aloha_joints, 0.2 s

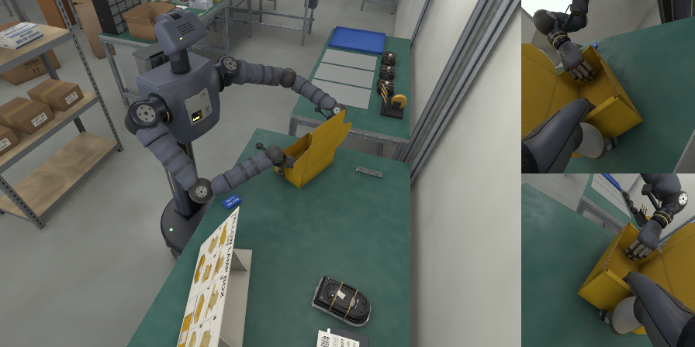R joints 48 3 -63 85 53 -70 -17, 466 144 815, 2 -2 -100, 15 99 -2, 5, tips 16 36 122, 20 55 123, 5 57 122, -12 59 120, -28 62 109. L joints 56 59 -64 71 111 -81 -94, 508 370 816, 2 2 -100, 12 99 3, 10, tips 15 -34 124, 20 -57 123, 4 -61 124, -13 -67 121, -27 -59 109. Torso joints 659. Base. Camera 909 -685 1797, -40 56 -72, 80 59 2
[0.977, 1.029, -1.109, 1.235, 1.942, -1.410, -1.638, 0.10, 0.015, -0.034, 0.124, 0.020, -0.057, 0.123, 0.004, -0.061, 0.124, -0.013, -0.067, 0.121, -0.027, -0.059, 0.109, 0.843, 0.055, -1.093, 1.483, 0.933, -1.217, -0.297, 0.05, 0.016, 0.036, 0.122, 0.020, 0.055, 0.123, 0.005, 0.057, 0.122, -0.012, 0.059, 0.120, -0.028, 0.062, 0.109, 0.659, 0.000, 0.000, 0.000]

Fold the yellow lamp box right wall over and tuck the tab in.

[0.982, 1.017, -1.113, 1.227, 1.942, -1.433, -1.628, 0.00, 0.018, -0.060, 0.114, 0.020, -0.050, 0.121, 0.004, -0.057, 0.123, -0.013, -0.065, 0.121, -0.027, -0.059, 0.109, 0.845, 0.072, -1.068, 1.462, 0.995, -1.209, -0.356, 0.00, 0.019, 0.061, 0.111, 0.021, 0.049, 0.120, 0.005, 0.057, 0.122, -0.012, 0.059, 0.120, -0.028, 0.062, 0.109, 0.658, 0.000, 0.000, 0.000]
